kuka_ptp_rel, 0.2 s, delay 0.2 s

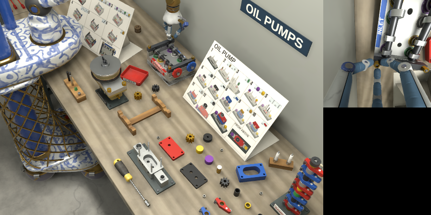R joints 41 59 33 71 -33 59 -162, 594 -223 119, 0 0 -100, -93 37 1, 20, tips 0 -18 146, 15 9 146, -16 10 147. Torso joints 583. Base. Camera -246 -1434 1236, 36 56 -74, 84 -54 1

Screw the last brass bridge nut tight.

PTP_REL {A1 0.01, A2 0.14, A3 0.25, A4 -0.10, A5 -0.27, A6 0.11, A7 -1.17}
GRIP(12.0)
SET_thumb({thumb_x 0.0, thumb_y 4.0, thumb_z 0.0})
SET_index({index_x -2.8, index_y -1.9, index_z 0.1})
SET_middle({middle_x 4.3, middle_y -2.4, middle_z -0.5})
